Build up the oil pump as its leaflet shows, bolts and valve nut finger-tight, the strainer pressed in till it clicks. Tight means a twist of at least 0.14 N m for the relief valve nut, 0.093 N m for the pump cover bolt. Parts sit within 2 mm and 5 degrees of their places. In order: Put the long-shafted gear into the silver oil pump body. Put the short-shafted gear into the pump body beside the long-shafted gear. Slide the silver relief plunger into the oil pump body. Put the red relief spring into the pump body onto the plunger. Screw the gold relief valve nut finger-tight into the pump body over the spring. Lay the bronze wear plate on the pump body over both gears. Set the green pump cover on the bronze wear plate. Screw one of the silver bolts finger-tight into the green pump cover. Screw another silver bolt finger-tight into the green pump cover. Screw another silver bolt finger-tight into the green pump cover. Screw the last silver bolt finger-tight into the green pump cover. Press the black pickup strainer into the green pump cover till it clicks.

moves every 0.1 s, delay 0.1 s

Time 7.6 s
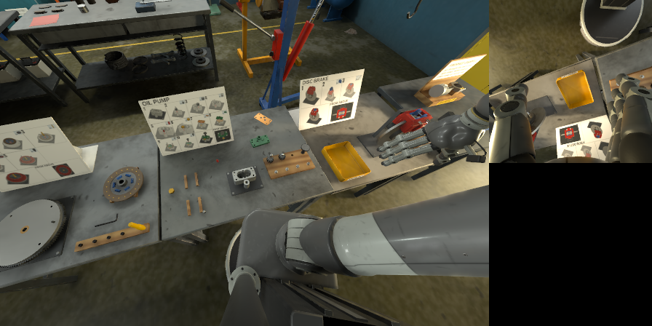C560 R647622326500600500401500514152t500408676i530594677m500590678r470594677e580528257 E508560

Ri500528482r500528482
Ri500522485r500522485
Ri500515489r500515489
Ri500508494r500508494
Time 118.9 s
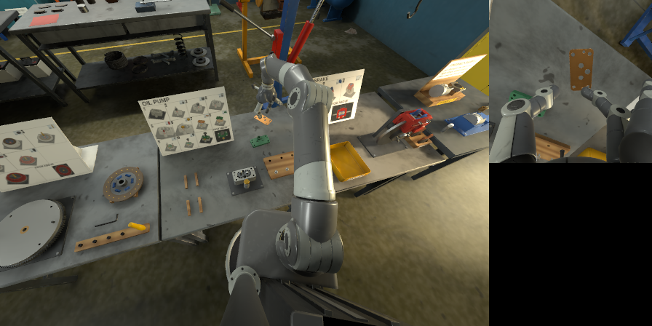C560 R528679443500600499569501572039t500468676i530624657m500530678r470625657e544586349 E508560

R503519518501494500500
R502515511501496499500
R501507504501498499500
R499501501
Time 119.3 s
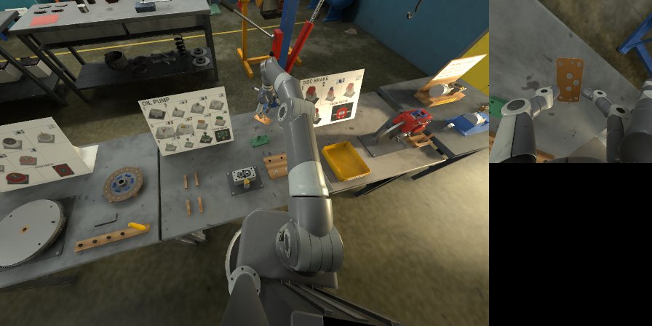C560 R529685448500600499564500577039t500468676i530624657m500530678r470625657e541599352 E508560

hold
hold
R500506500
R500511499501501500500
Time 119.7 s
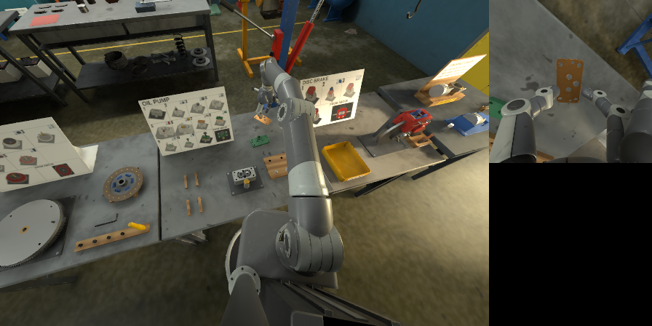C560 R529686449500600500564500577039t500468676i530624657m500530678r470625657e541599352 E508560

R500512499
R499510499
R499510500
R500509500
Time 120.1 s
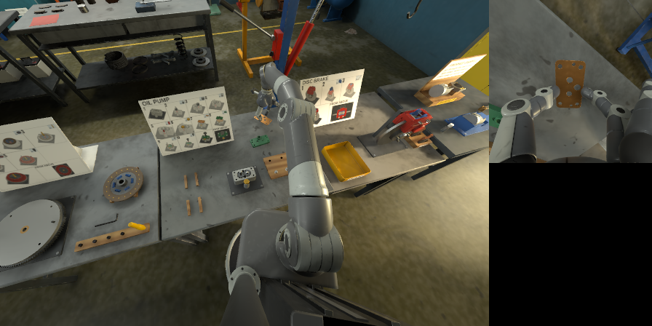C560 R529691448500600500565499576039t500468676i530624657m500530678r470625657e541600353 E508560

R501505500
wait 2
Rt500504500m500496500
R500501500t500505500m500495500
R500501500500500500500m500495500
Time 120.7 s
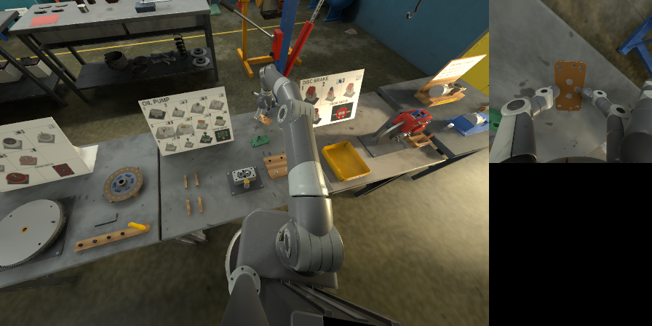C560 R529692448500600500565500576037t500468676i530624657m500529678r470625657e541601353 E508560

Rt500505500m500495500
Rt500505500m500499500
Rt500502499m500495498
Rt500505498i500496504m500491497r500497503
Rt500507498i500493506m500486496r500492507
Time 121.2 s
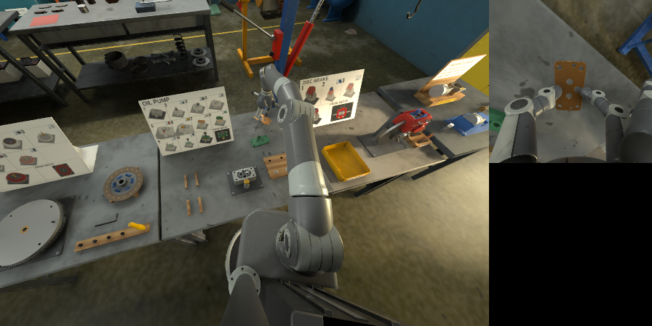C560 R529692448500600500565500576033t500472676i530624658m500528678r470624657e541600353 E508560

Ri500493506
Rt500508498i500492506r500492507
Ri500492506r500491507
Ri500492506r500492506
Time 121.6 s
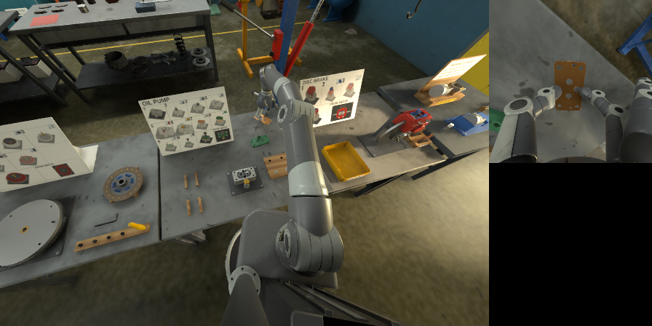C560 R529692448500600500565500576033t500471676i530614665m500528678r470615665e541601353 E508560

Ri500492505r500494504
Ri500492505
R500498500
R500494500i500493504r500496502
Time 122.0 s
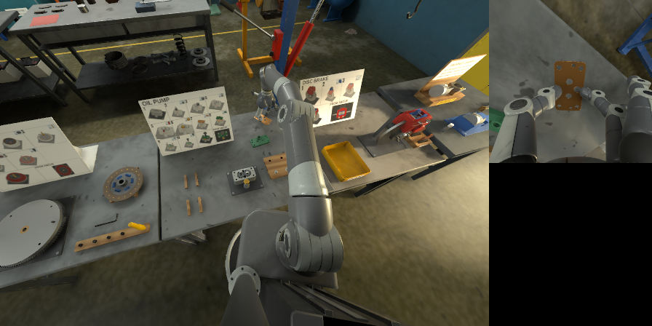C560 R529692448500600500565500576033t500471676i530606671m500527678r470608670e541600353 E508560

R500488499500499500500r500495503
R499485497500498500500
R497480492500496500500i500497501r500495503
R495477485500494500500
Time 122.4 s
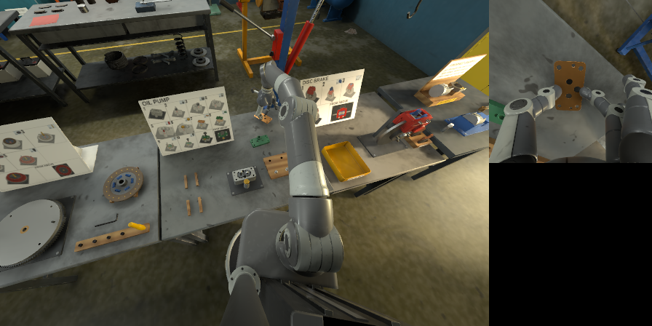C560 R528686446500600500562500579033t500471676i530600674m500527678r470603673e542594351 E508560

R493474476500492500500i500497501
R491475468499491500500i500496502
R489477461499490500500e513451477
R487479455499488500500
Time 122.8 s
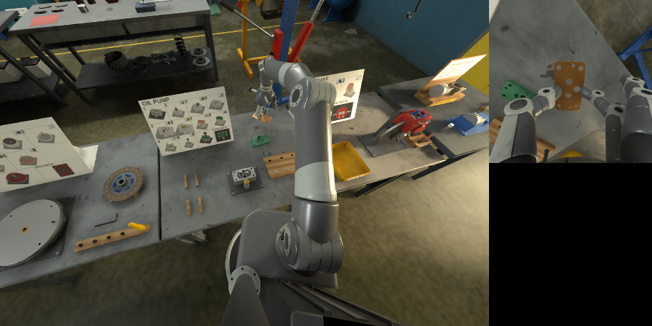C560 R524675433501600501550499586033t500471676i530596676m500527678r470601674e547572343 E508560

R486481453499488501500
R486483452499488501500
R485485451499488500500
R486487450499488500500
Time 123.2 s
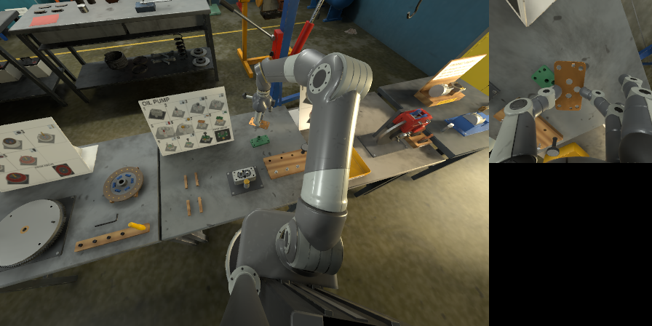C560 R518668412500600501533499594033t500471676i530595677m500527678r470601674e550553329 E508560

R485488450498488500500
R486490451498488500500
R485491450499488500500e501476472
R485492450499488500500e501478471
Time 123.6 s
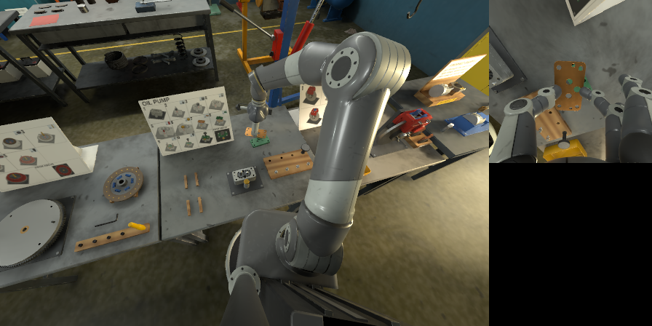C560 R511663389500600501515499599033t500471676i530595677m500527678r470601674e550540316 E508560

R485493450499488500500
R485494450499488500500
R485495450499489500500
R485497450499489500500
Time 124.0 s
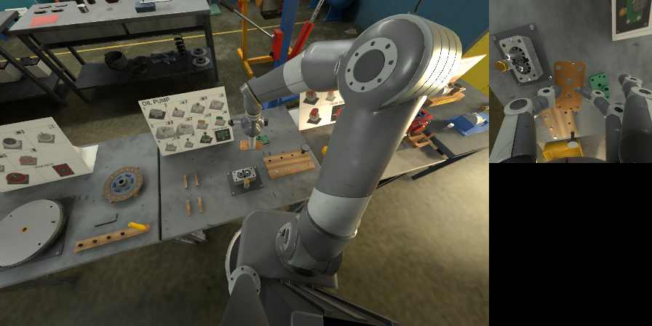C560 R505661367500600501496499600033t500471676i530595677m500527678r470601674e547530301 E508560

R485499451498488500500
R485501452498488500500
R488504459499490501500
R491507468499493501500
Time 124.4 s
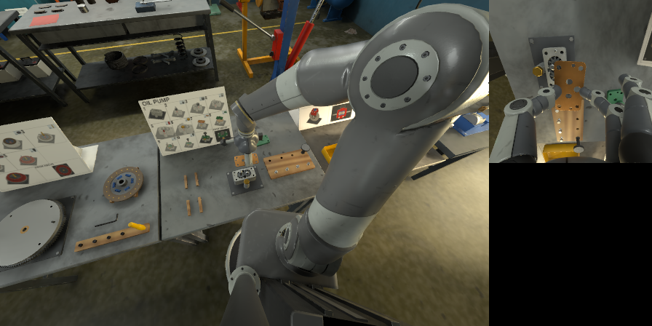C560 R499662346500600501479499598033t500471676i530595677m500527678r470601674e544525289 E508560

R494511480499495500500
R497513492499497500500
R499510498
R500504500
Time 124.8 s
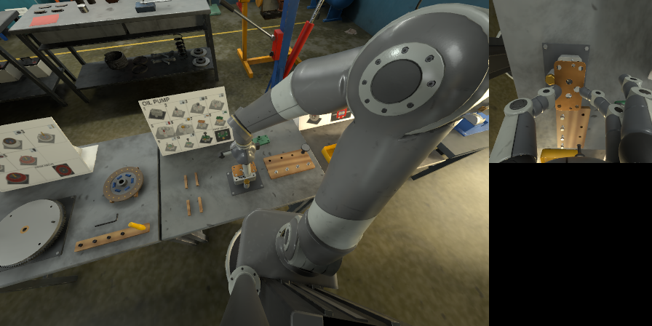C560 R497667340500600500474500597033t500471676i530595677m500527678r470601674e543525290 E508560

hold
hold
R500502501
R500505501500499500500
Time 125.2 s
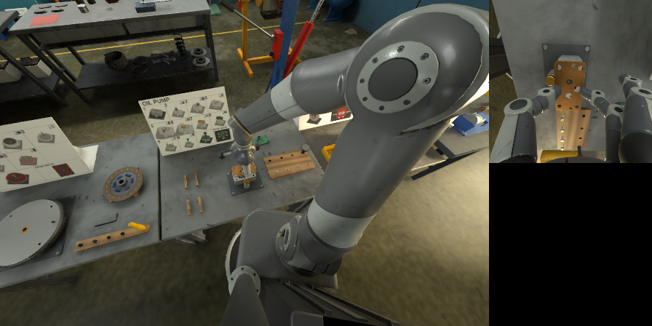C560 R497667341500600500474500597033t500471676i530595677m500527678r470601674e543526291 E508560

R500506501
R500505500
R500504499e503502505
R500503500
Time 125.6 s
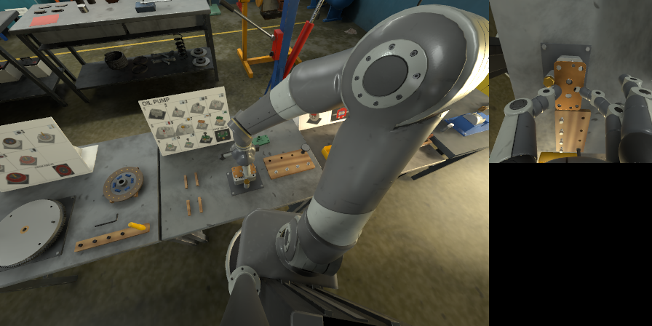C560 R497670341500600500473500596033t500471676i530595677m500527678r470601674e543527294 E508560

R500504500
R500505500
R500506500
R500507500
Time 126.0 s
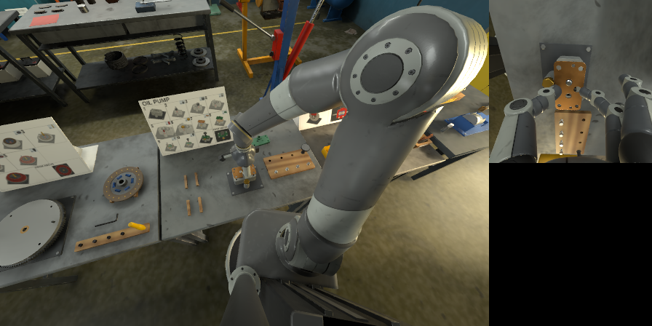C560 R497672341500600500473500596033t500471676i530595677m500527678r470601674e543528296 E508560

R500508500
R500507500
R500504500
hold
